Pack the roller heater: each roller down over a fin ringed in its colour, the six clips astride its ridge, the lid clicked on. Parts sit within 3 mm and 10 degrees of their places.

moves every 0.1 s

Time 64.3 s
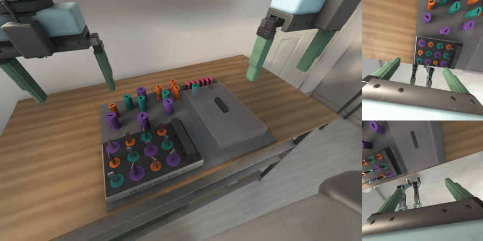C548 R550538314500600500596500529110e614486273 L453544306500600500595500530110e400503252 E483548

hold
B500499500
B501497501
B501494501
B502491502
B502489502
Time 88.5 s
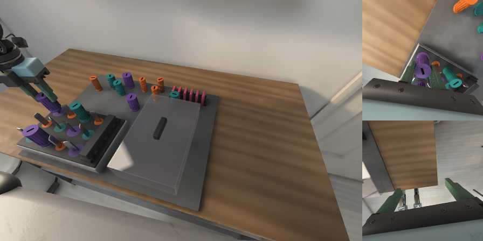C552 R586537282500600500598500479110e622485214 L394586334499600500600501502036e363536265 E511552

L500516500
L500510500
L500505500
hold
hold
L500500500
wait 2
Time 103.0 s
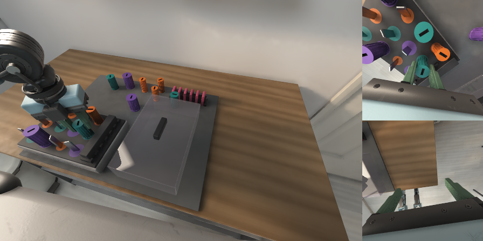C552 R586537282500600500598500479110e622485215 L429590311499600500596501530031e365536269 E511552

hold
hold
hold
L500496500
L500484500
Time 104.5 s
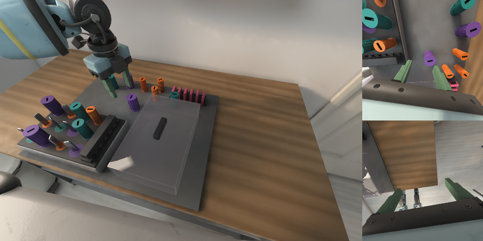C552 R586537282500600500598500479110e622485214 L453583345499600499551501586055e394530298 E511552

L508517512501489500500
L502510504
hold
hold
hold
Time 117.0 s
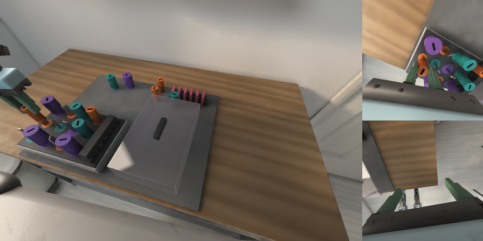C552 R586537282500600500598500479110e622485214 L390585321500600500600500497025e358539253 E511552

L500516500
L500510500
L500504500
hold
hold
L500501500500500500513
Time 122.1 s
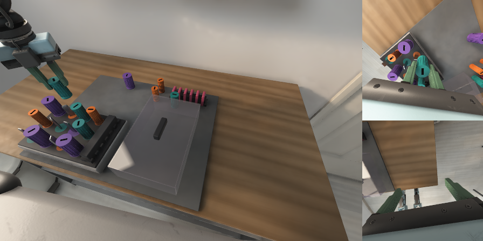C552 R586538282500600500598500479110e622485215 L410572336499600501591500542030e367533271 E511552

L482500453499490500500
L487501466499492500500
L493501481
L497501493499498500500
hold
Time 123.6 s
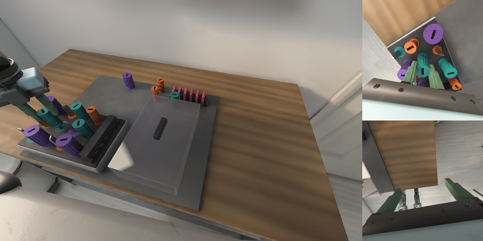C552 R586538282500600500598500479110e622485215 L403586318499600499584501554030e359539256 E511552

L500517500
L500511500
L501505500
hold
hold
L500500500
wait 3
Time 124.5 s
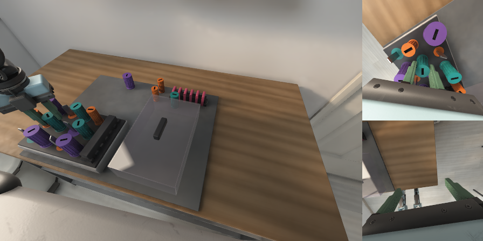C552 R586538282500600500598500479110e622485215 L403590318499600500584501554030e359539256 E511552

L500500500500500500514
hold
hold
hold
L500497500
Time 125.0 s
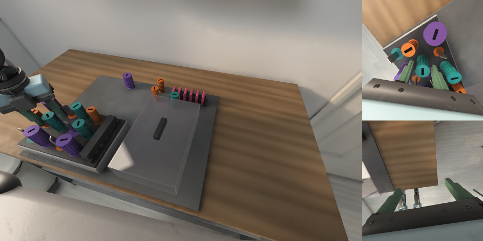C552 R586538282500600500598500479110e622485215 L403590318499600500584501554044e359539256 E511552

L500484500
L504472503
L518471513500503500497
L534478524499507500500
L545490532499510500500
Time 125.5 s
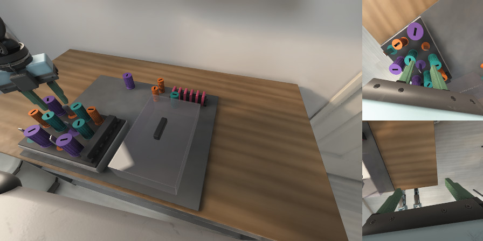C552 R586538282500600500598500479110e622485215 L411578323499600499587501550041e363537265 E511552

L549500536500510500500
L551504537501510500500e535493548
L551505536501511500500
L551504536500511500500
L551505537500511500500
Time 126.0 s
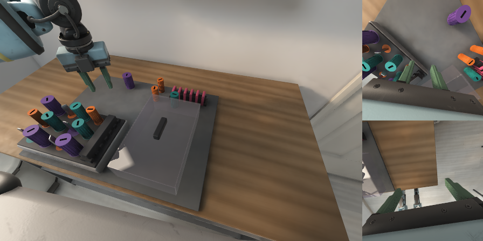C552 R586537282500600500598500479110e622484215 L440579345499600498595501530041e383534290 E511552

L551505538501510500500
L551505538501510500500
L551504537501511500500
L551504537501511499500
L547505535501510499500
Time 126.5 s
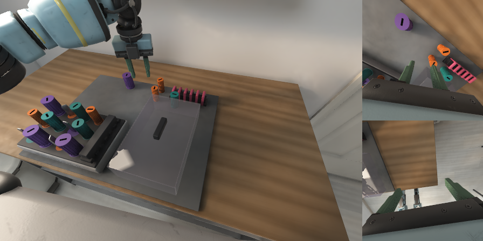C552 R586537282500600500598500479110e622484214 L468582364499600498599501511041e414534307 E511552

L543506532501509500500
L531511524501507500500
L519516515501505500500
L507513508
hold
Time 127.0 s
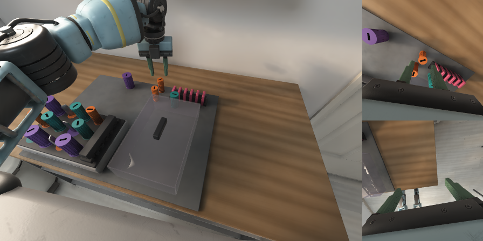C552 R586537282500600500598500479110e622485214 L480588373499600499600501501041e437536310 E511552

L499501501501500500500
hold
L499502500
L500511501
L501522503
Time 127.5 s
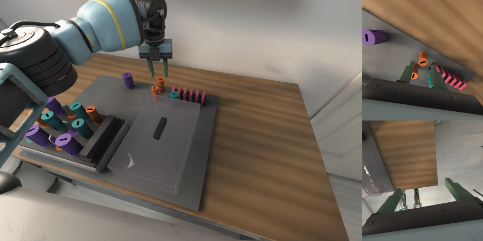C552 R586537282500600500598500479110e622485215 L480591374499600499600501501041e437537311 E511552

L501526502
L501522501
L500514500
L500507500501500500460
L500503500
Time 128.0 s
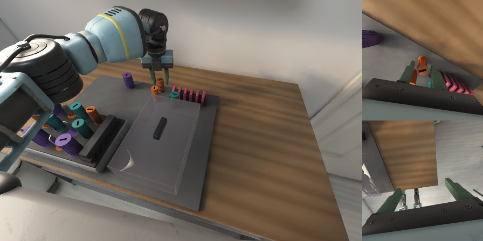C552 R586537282500600500598500479110e622485214 L480599374499600500600501501033e437542311 E511552

hold
hold
L500498500
L500487500
L499471500
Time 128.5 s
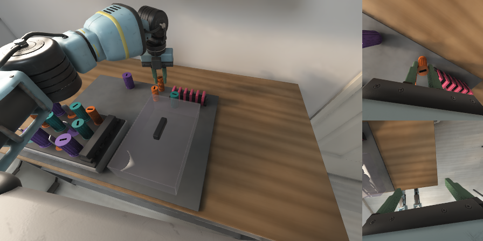C552 R586537282500600500598500479110e622485214 L480597374499600500600501501025e437541310 E511552

L495455497
L489446493
L477450486e469474496
L465462479499501500500e453478492
L453478473e441489488
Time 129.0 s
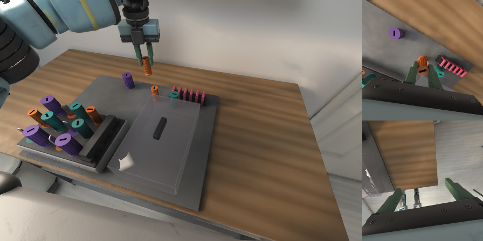C552 R586537282500600500598500479110e622485214 L468572367499600500600501500025e424529309 E511552

L448490470
L446496468499501500500
L445496468
L445496468
L445497468
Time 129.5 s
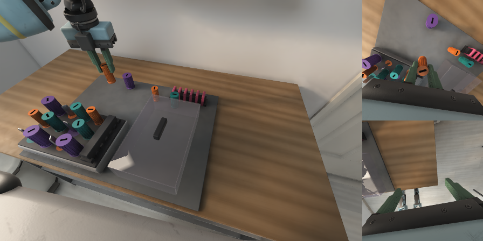C552 R586538282500600500598500479110e622485215 L440569350499600500600501500025e392530296 E511552

L446497468499501500500
L446497469
L447499469
L450502471499501501500
L461507477
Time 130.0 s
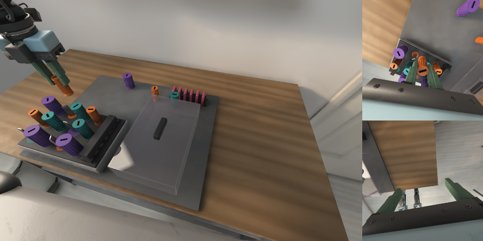C552 R586538282500600500598500479110e622485215 L412569334499600500600501498025e370533276 E511552

L473510485
L486508492500500500500
hold
hold
hold
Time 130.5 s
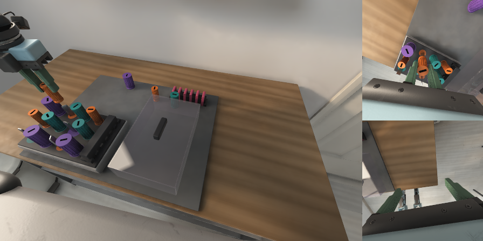C552 R586538282500600500598500479110e622485215 L407571331499600500600501498025e366535270 E511552

L500508500500499500500
L500516500499498500500
L500518500
L500516501
L500518500e498502498
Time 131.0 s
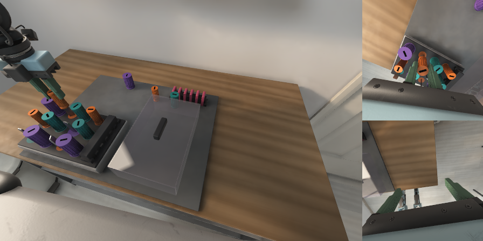C552 R586538282500600500598500479110e622485215 L407578331499600499600501500025e365537269 E511552

L500521500e497501496
L500522500
L500522500
L500517500
L500510500
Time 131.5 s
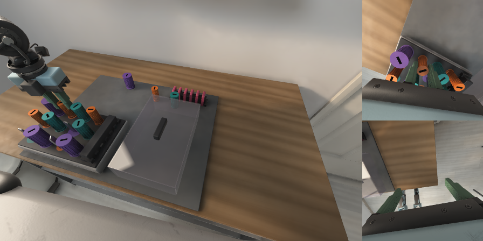C552 R586538282500600500598500479110e622485215 L407590331499600499600501499025e365539268 E511552

L501504500
hold
hold
L500500501500500500500
hold
hold
hold
L500500500
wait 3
L500500500500500500510
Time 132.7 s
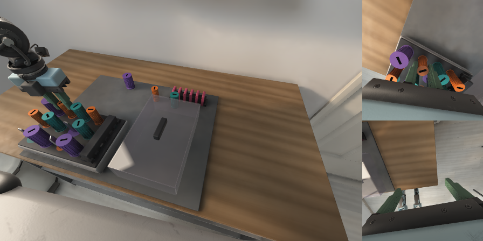C552 R586538282500600500598500479110e622485215 L407590331499600499600501500025e365539268 E511552

hold
hold
L500492500
L501480500500500500507
L511473505500501500500
